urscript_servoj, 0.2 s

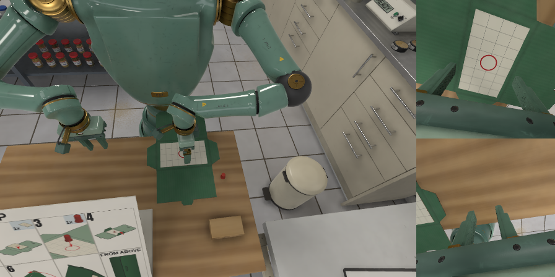R joints 50 53 -60 133 106 -119 110, 336 -199 102, -1 7 -100, 2 -100 -7, 35. L joints 84 27 -107 120 95 -92 40, 336 79 57, 0 0 -100, -100 -9 0, 100. Torso joints 334. Base. Camera 724 64 727, -53 13 -84, 12 99 8
servoj([0.8702, 0.9197, -1.0470, 2.3198, 1.8458, -2.0791, 1.9170]) # right
rq_move(174) # right
servoj([1.4671, 0.4701, -1.8621, 2.0991, 1.6668, -1.6082, 0.6986]) # left
rq_move(23) # left
set_torso([0.334])
set_base([0.000, 0.000, 0.0000])

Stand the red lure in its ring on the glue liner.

servoj([0.8698, 0.9191, -1.0466, 2.3182, 1.8451, -2.0786, 1.9154]) # right
servoj([1.4960, 0.5143, -1.8554, 2.1018, 1.6973, -1.6018, 0.7975]) # left
rq_move(29) # left
set_base([0.000, 0.000, -0.0005])
